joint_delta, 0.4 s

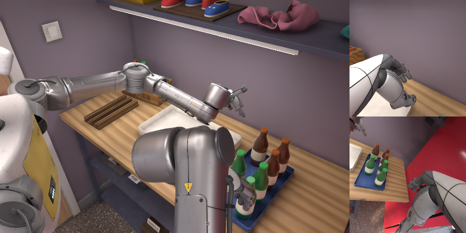R joints 56 78 -15 126 -101 100 -126, 482 -278 1215, 0 0 -100, 100 0 0, 104, tips 9 -10 133, 25 112 135, 7 113 135, -11 113 131. L joints 75 36 -74 83 31 -92 150, 846 167 1077, 59 -14 -79, -27 -96 -3, 40, tips 14 -23 134, 25 -79 136, 6 -79 135, -11 -44 71. Torso joints 767. Base. Camera 302 -557 1694, 26 76 -60, 94 -34 -2

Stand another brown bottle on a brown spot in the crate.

R499500500501500499501500 L541391472365505585460500t500500500i500500500m500500500r500500499 T501 B500500500
